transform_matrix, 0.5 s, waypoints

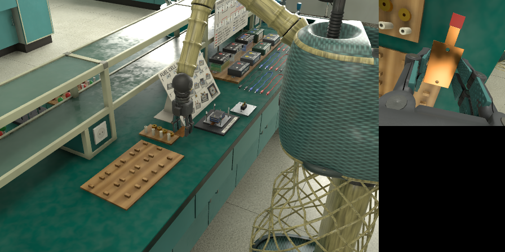R 608 -75 951, 1 1 -100, -95 32 -1, 50. Base. Camera 233 1411 1934, 19 -82 -53, -97 -22 0
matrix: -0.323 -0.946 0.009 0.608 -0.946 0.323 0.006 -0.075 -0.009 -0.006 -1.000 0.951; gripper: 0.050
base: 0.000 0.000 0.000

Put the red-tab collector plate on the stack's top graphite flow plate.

matrix: -0.297 -0.955 0.002 0.536 -0.955 0.297 -0.003 -0.247 0.002 -0.003 -1.000 0.951; gripper: 0.045
